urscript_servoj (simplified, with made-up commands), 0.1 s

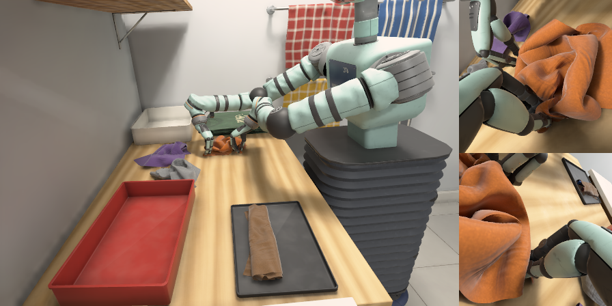R joints 58 28 -22 56 116 -117 -55, 567 -172 797, 8 0 -100, -41 91 -3, 0, tips 13 33 106, 19 44 106, 2 42 107. L joints 78 -3 -78 77 64 -111 134, 438 -167 797, 0 0 -100, -100 -6 0, 0, tips 13 -32 105, 19 -42 105, 5 -41 106. Torso joints 211. Base. Camera 522 838 1258, -4 -90 -43, -100 7 -5
right: servoj([1.0172, 0.4883, -0.3910, 0.9760, 2.0167, -2.0480, -0.9650])
right: rq_move(255)
right: set_thumb([0.013, 0.033, 0.106])
right: set_index([0.019, 0.044, 0.106])
right: set_middle([0.002, 0.042, 0.107])
left: servoj([1.3629, -0.0452, -1.3537, 1.3388, 1.1181, -1.9457, 2.3450])
left: rq_move(255)
left: set_thumb([0.013, -0.032, 0.105])
left: set_index([0.019, -0.042, 0.105])
left: set_middle([0.005, -0.041, 0.106])
set_torso([0.211])
set_base([0.000, 0.000, 0.0000])

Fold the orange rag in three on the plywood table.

right: servoj([1.0109, 0.5154, -0.3922, 1.0698, 2.0396, -2.0407, -0.8645])
right: set_thumb([0.016, 0.068, 0.089])
right: set_index([0.015, 0.023, 0.095])
right: set_middle([0.005, 0.030, 0.099])
left: servoj([1.4064, 0.0221, -1.3605, 1.4562, 1.1947, -1.9847, 2.3757])
left: set_thumb([0.016, -0.061, 0.090])
left: set_index([0.016, -0.025, 0.096])
left: set_middle([0.004, -0.031, 0.100])
set_base([0.000, 0.000, 0.0001])
